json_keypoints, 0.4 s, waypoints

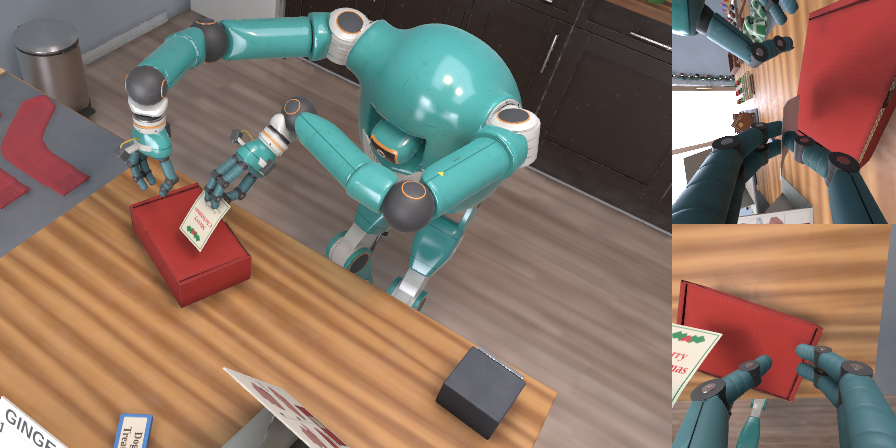R 629 -235 160, 5 6 -100, 16 -99 -5, 26, tips 0 -22 145, 12 21 147, -12 21 147. L 580 -100 193, 81 -10 -58, -58 6 -82, 0, tips 0 7 144, 12 -6 146, -12 -6 146. Base. Camera 1157 629 1128, -55 -41 -72, -69 72 12
{"right": {"points": [622.4, -242.1, 279.5, 625.0, -212.5, 161.0, 632.5, -257.7, 158.8], "thumb": [0.0, -21.7, 145.3], "index": [11.5, 21.1, 147.0], "middle": [-11.5, 21.3, 146.8]}, "left": {"points": [483.1, -87.5, 262.3, 574.4, -99.0, 184.7, 585.9, -100.2, 201.0], "thumb": [0.0, 6.8, 144.2], "index": [11.5, -6.5, 145.8], "middle": [-11.5, -5.7, 146.2]}, "base": [0.0, 0.0, 0.000]}

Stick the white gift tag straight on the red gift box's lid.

{"right": {"points": [623.2, -241.4, 279.2, 625.5, -211.9, 160.6, 633.1, -257.4, 158.4], "thumb": [0.0, -22.0, 145.4], "index": [11.5, 21.6, 146.6], "middle": [-11.5, 21.3, 146.6]}, "left": {"points": [483.6, -86.8, 261.9, 574.9, -98.5, 184.3, 586.4, -99.7, 200.6], "thumb": [0.0, 1.5, 142.0], "index": [11.5, 1.1, 142.1], "middle": [-11.5, 2.9, 142.3]}, "base": [0.0, 0.0, -0.113]}
